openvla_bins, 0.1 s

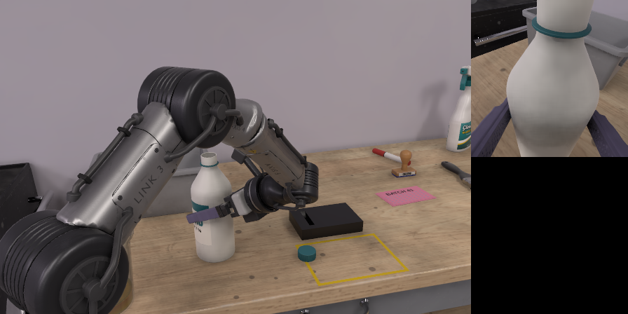R -53 104 807, -66 26 71, 64 -30 71, 80. Camera 487, -5 -93 -36

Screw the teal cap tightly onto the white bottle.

128 122 126 128 128 128 255
